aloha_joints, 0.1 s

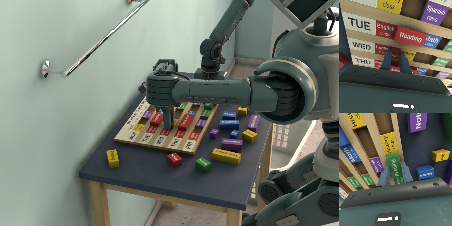R joints 116 13 -133 105 -69 50 152, 408 -59 36, 0 1 -100, -97 -23 0, 29. L joints 95 33 -109 97 92 -74 -104, 466 134 34, 0 0 -100, 22 -98 0, 20. Torso joints 274. Base. Camera -343 1368 983, 47 -71 -52, -85 -53 -3
[1.656, 0.578, -1.895, 1.701, 1.608, -1.289, -1.813, 0.18, 2.026, 0.220, -2.329, 1.838, -1.205, 0.869, 2.649, 0.26, 0.274, 0.000, 0.000, 0.000]

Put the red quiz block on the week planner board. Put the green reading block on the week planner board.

[1.654, 0.578, -1.896, 1.701, 1.606, -1.287, -1.813, 0.38, 2.025, 0.219, -2.331, 1.837, -1.206, 0.867, 2.650, 0.38, 0.274, 0.000, 0.000, 0.000]
